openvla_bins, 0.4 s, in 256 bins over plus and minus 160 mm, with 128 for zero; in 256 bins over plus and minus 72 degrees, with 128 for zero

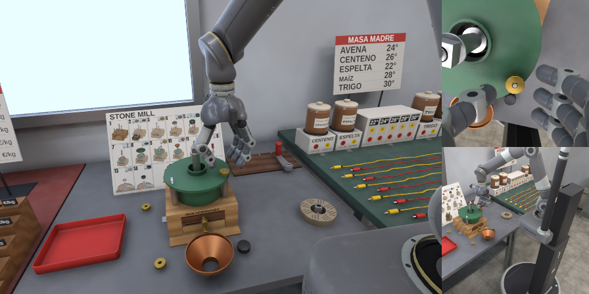R 9 31 660, 3 90 44, 91 -21 36, 44, tips 0 -35 176, 30 32 178, 0 32 178, -30 32 178. Base. Camera 533, -3 -90 -44

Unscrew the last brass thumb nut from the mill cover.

129 146 137 128 128 128 46 128 136 128 128 121 128 128 120 128 128 120 128 128 128 128
